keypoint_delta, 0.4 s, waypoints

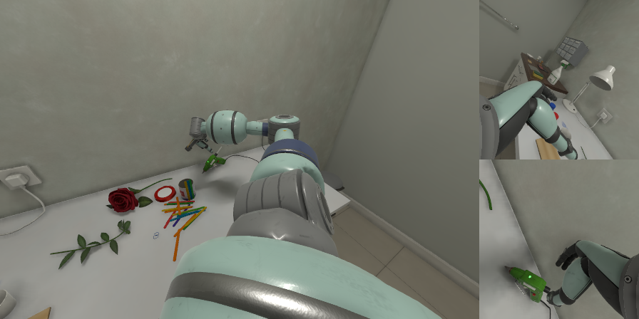R -163 411 710, 39 84 38, -69 -1 73, 55, tips 15 12 124, 23 81 125, 6 82 125, -10 40 66. L -447 343 -55, -33 31 89, 94 6 33, 72, tips 15 12 123, 16 -105 124, 6 -44 74, -10 -40 66. Camera 555, 1 56 83, 100 -1 0

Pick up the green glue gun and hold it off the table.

R503542506496499508508499496t500506500i500496499m500496500r501500500 L500500500496500499504500502t500500500i500500500m500500501r500500500
